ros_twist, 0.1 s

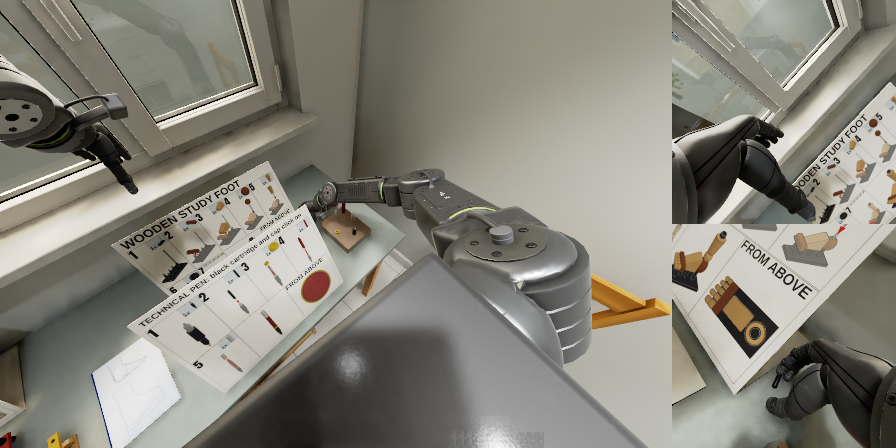R 564 -236 17, -10 20 -98, 88 48 1, 30, tips 13 18 104, 20 61 105, 5 61 105, -8 34 56, -18 33 50. L 564 75 442, 0 0 -100, -100 0 0, 81, tips 13 10 103, 18 -89 104, 3 -90 105, -11 -90 102, -24 -88 86. Base. Head -36 55. Camera 112 -43 710, 46 -34 -82, -59 -81 0

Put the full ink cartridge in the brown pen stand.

right_twist: {linear: {x: 0.000, y: 0.001, z: -0.003}, angular: {x: 0.00, y: 0.00, z: 0.00}}
right_gripper: {position: 0.030}
right_thumb: {thumb_x: 0.000, thumb_y: 0.000, thumb_z: 0.000}
right_index: {index_x: 0.000, index_y: 0.000, index_z: 0.000}
right_middle: {middle_x: 0.000, middle_y: 0.000, middle_z: 0.000}
right_ring: {ring_x: 0.000, ring_y: 0.000, ring_z: 0.000}
right_little: {little_x: 0.000, little_y: 0.000, little_z: 0.000}
left_twist: {linear: {x: 0.000, y: 0.000, z: 0.000}, angular: {x: 0.00, y: 0.00, z: 0.00}}
left_gripper: {position: 0.081}
left_thumb: {thumb_x: 0.000, thumb_y: 0.000, thumb_z: 0.000}
left_index: {index_x: 0.000, index_y: 0.000, index_z: 0.000}
left_middle: {middle_x: 0.000, middle_y: 0.000, middle_z: 0.000}
left_ring: {ring_x: 0.000, ring_y: 0.000, ring_z: 0.000}
left_little: {little_x: 0.000, little_y: 0.000, little_z: 0.000}
cmd_vel: {linear: {x: 0.000, y: 0.000}, angular: {z: 0.00}}
head: {pan: 0.00, tilt: 0.00}
